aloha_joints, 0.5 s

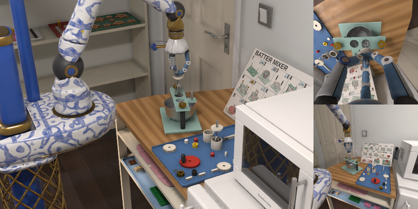R joints 3 20 3 107 0 51 -40, 496 -3 1012, 3 1 -100, 78 63 3, 2, tips 0 -6 146, 8 5 146, -10 6 146. Torso joints 565. Base. Camera -266 -1564 1753, 35 82 -45, 91 -41 -4
[0.051, 0.348, 0.044, 1.868, -0.001, 0.899, -0.690, 0.01, 0.000, -0.006, 0.146, 0.008, 0.005, 0.146, -0.010, 0.006, 0.146, 0.565, 0.000, 0.000, 0.000]

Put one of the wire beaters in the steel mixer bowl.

[0.050, 0.373, 0.044, 1.886, -0.002, 0.855, -0.689, 0.00, -0.001, 0.004, 0.140, -0.008, -0.002, 0.136, 0.008, -0.002, 0.134, 0.565, 0.000, 0.000, 0.000]
